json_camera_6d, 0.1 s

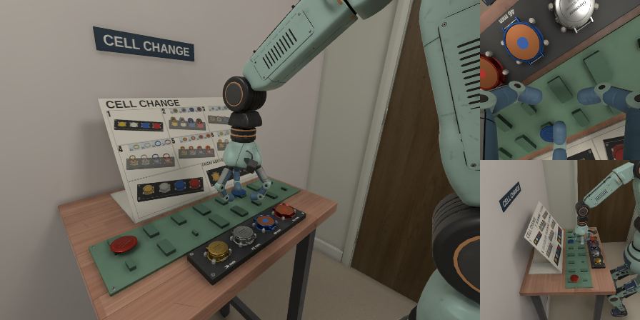R 1 95 561, -4 95 31, -95 -13 29, 47, tips 0 -32 132, 27 16 132, -28 16 132. Base. Camera 1179, 3 -95 -31
{"arm": {"position": [0.001, 0.095, 0.561], "rotation": [-0.312, 0.282, -0.907, -0.949, -0.130, 0.287], "gripper": 0.047, "thumb": [0.000, -0.032, 0.132], "index": [0.027, 0.016, 0.132], "middle": [-0.028, 0.016, 0.132]}, "base": [0.000, 0.000, 0.000]}

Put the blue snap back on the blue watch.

{"arm": {"position": [-0.002, 0.076, 0.617], "rotation": [-0.048, 0.317, -0.947, -0.998, -0.047, 0.035], "gripper": 0.047, "thumb": [0.000, -0.032, 0.132], "index": [0.026, 0.015, 0.132], "middle": [-0.028, 0.015, 0.132]}, "base": [0.000, 0.000, 0.000]}
